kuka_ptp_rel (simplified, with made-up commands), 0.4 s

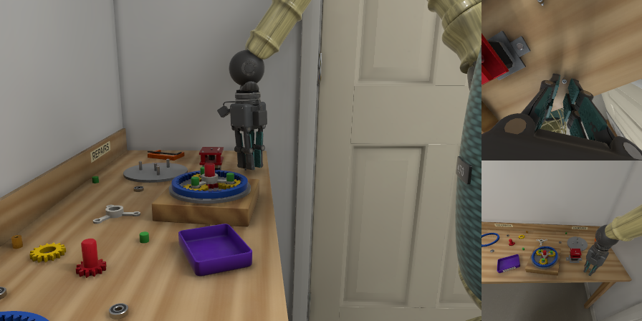R joints 152 27 -1 122 -39 -37 51, 593 -357 29, -4 3 -100, -52 -86 0, 18. Torso joints 496. Camera 392 642 295, 21 -94 -25, -98 -22 0

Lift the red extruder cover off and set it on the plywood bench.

PTP_REL {A1 2.29, A2 0.14, A3 0.11, A4 -0.13, A5 1.12, A6 -2.34, A7 -0.83}
GRIP(58.5)
